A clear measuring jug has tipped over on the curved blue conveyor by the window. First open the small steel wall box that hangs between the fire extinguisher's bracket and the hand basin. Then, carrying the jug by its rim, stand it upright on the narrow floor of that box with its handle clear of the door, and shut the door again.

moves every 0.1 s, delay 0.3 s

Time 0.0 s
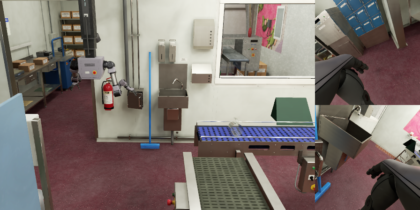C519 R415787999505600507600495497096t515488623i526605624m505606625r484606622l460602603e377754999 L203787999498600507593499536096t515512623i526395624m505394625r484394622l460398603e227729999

hold
L501500499501500500500t500497501i500503501m500504500r500504500l501503501
L501500498504500501500t500493501i499507501m500507500r501507500l501505503
L503500496508501503500t500490501i499510501m500510500r501510500l502507503
L505500493512502504500t500489500i499510500m500511500r501510500l501506503
L507500491515502505500t500490500i499510500m500511500r501511500l501505502
L507500490517502505500t500490500i499510500m500511500r501511500l501506502
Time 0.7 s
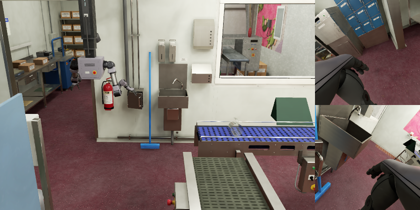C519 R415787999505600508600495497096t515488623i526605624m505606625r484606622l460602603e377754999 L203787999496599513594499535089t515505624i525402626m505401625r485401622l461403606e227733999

L508499491517502505500t500494500i500504500m500505500r500505500l502508502
L508499491518502505500t500494500i500503500m500505500r500505500l502508502
L508500490518502505500t500499500i500499500m500501500l501505501
L507501490517502506500t500489500i500505500m500503500
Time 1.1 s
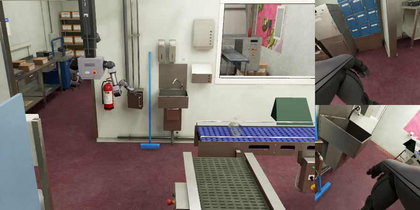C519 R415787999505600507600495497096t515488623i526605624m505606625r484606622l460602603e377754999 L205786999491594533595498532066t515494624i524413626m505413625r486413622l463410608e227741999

L507501491518502506500t500499500i500501500
L507501491518502505500t500498500m500501500
L507501491518502505500t500503500i500501500m500501500
L507500491518501506500
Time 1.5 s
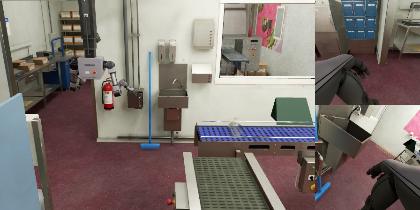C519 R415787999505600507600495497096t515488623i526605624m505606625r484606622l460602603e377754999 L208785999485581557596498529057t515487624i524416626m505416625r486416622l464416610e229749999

L507501491518501506500
L507501491518502506500
L507501491517502505500
L506501492516502505500
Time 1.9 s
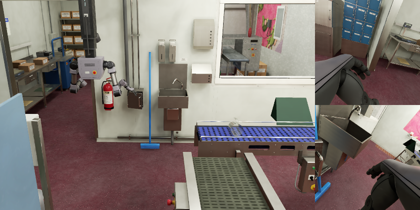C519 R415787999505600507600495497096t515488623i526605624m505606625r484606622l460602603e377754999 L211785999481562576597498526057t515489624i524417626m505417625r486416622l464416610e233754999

L505501494513502504500
L504501496509501503500
L502500499505500501500
hold
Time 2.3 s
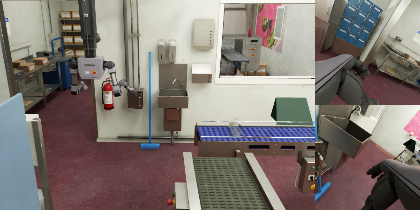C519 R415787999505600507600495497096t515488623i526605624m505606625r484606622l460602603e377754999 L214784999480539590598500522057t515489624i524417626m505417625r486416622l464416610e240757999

hold
hold
hold
hold
B499495496
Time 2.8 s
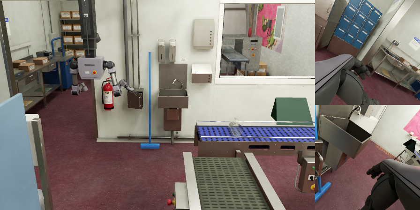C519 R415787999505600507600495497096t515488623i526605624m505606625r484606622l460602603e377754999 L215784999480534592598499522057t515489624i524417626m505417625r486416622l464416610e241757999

B498487490
B497478482
L503501499500500500500 B495470475
B493462468
B492455463
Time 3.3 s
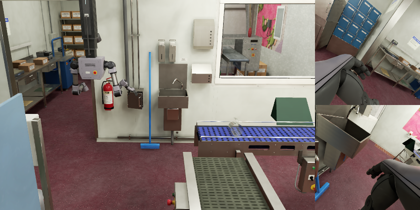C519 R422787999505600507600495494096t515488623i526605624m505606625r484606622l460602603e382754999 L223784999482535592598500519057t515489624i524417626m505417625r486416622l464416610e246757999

B491448458
B489442453
B488439450
B487435446
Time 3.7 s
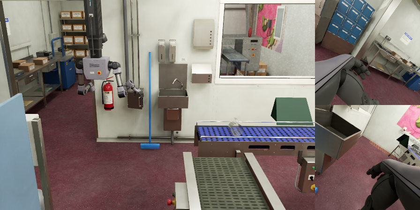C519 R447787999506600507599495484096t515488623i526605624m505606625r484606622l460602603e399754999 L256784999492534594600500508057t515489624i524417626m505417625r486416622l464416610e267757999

B486432443
B486430441
B486429441
B486430442
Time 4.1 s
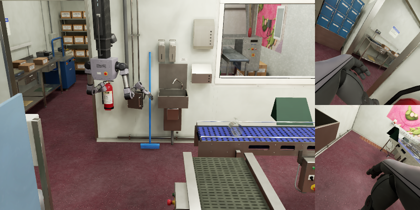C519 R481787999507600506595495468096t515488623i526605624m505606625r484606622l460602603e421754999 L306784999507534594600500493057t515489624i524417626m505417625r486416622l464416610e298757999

B486432444
B486433445
B487437448
B489443452
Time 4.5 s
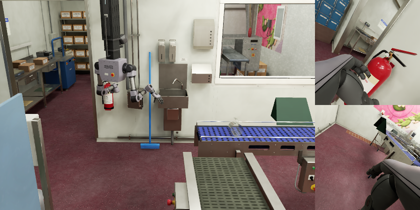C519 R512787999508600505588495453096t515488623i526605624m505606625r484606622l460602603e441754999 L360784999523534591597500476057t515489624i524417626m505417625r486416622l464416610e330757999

B491449458
B492454462
B493460467
B494468474
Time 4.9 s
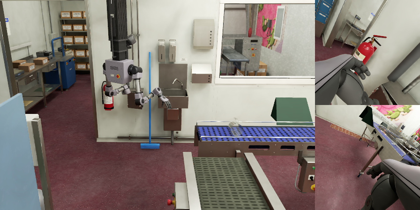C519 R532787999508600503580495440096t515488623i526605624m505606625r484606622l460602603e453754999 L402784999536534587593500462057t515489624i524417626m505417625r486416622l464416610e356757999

B496477481
B498485488
B499494494
hold
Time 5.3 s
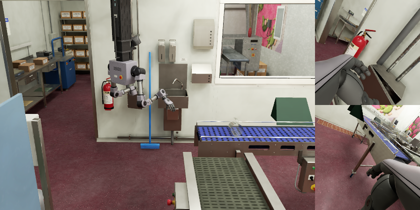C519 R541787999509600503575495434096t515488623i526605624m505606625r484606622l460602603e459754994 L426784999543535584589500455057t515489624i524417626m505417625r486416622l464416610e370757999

hold
hold
hold
hold
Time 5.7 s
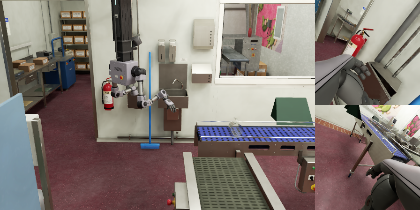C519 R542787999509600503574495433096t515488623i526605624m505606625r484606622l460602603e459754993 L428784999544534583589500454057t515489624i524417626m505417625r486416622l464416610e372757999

hold
R500501500 L500501500
R500505500e500505500 L500505500e500505500
R500512500e500512500 L500512500e500512500
R500518500e500519500 L500518500e500519500
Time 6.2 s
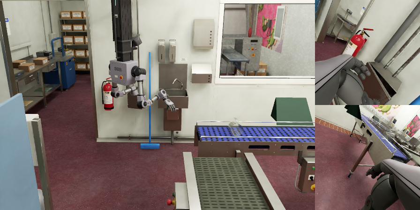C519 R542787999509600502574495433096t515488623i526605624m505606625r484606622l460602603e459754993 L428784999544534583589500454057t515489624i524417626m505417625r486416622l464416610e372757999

R500523500e499522500 L500523500e501522500
R500527500e498522500 L500527500e501522500
R500525500e499521500 L500525500e501521500
R500522500e500521500 L500522500e500521500
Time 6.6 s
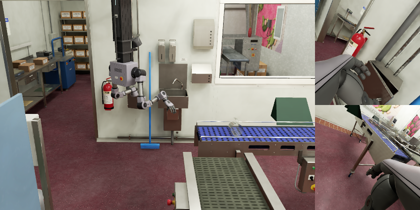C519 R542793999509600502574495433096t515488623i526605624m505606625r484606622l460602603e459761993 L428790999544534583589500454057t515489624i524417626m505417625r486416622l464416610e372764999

R500520500e500521500 L500520500e500521500
R500520500e500521500 L500520500e500521500
R500521500e500522500 L500522500e500522500
R500521500e500521500 L500521500e500522500
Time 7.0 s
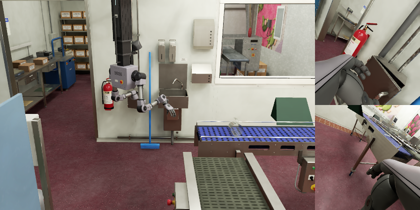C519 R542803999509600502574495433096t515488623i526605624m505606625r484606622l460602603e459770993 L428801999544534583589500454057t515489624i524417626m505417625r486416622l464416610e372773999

R500522500e500521500 L500521500e500521500
R500520500e500521500 L500520500e500521500
R500521500e500521500 L500522500e500522500
R500521500e500521500 L500521500e500521500
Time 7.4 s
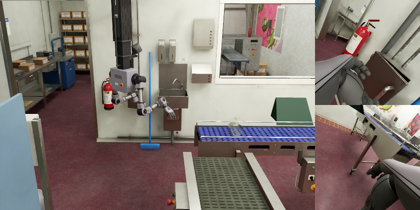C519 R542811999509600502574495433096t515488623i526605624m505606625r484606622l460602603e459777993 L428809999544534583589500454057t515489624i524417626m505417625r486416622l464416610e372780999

R500520500e500520500 L500520500e500521500
R500518500e501521500 L500517500e499521500
R500512500e502519499 L500512500e498519500
R500505500
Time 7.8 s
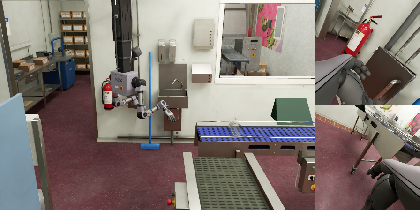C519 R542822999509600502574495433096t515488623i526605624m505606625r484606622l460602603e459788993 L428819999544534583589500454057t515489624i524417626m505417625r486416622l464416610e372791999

hold
hold
hold
hold
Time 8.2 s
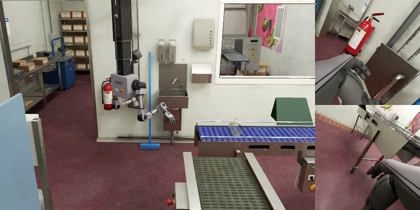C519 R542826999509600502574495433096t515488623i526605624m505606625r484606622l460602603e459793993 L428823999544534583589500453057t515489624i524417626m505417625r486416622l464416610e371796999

L502501507t500499500i500501500m500501500r500501500
L505502515t500495500i500504500m500505500r500505500l501504500
L509502529i500504500
L511503539i500505500m500505500r500505500l501504500
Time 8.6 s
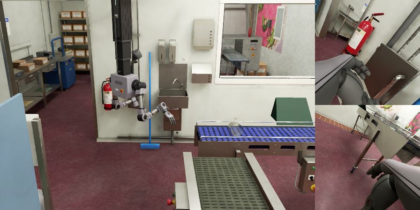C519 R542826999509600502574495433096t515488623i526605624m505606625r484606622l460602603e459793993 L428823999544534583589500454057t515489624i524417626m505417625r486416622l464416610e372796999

L513504541t500496500i500505500m500505500r500505500l501504500
L512506536t500496500i500505500m500505500r500505500
L511507528t500496500i499506500m500505500r500505500l501504500
L510508522t500496500i499506500m500505500r500505500l501504500
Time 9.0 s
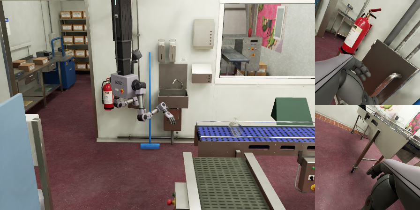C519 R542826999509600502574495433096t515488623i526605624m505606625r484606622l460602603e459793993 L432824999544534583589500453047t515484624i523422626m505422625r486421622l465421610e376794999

L508506515t500496500i499506500m500505500r500505500
L506504510t500496500i499507500m500505500r500505500l501504500
L503503505t500496500i499507500m500505500r500505500l501504500
Lt500495500i499507500m500505500r500505500l501504500
